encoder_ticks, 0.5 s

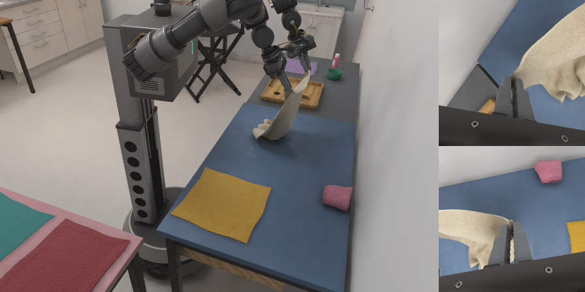R joints 128 7 -113 115 -68 -5 21, 544 -68 1162, 54 -1 -84, -8 -100 -4, 7. L joints 123 17 -113 100 -69 2 -79, 613 135 1164, 45 1 -89, -85 -32 -43, 5. Torso joints 794. Base. Camera 520 -1172 1668, -16 79 -59, 98 22 2
3501,2127,766,3359,1272,1996,2290,7,3442,2237,761,3188,1268,2067,1152,5,794,0,0,2048

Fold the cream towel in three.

3573,2171,724,3210,1309,2004,1759,6,3512,2232,786,3138,1261,2013,1243,0,794,0,0,2048
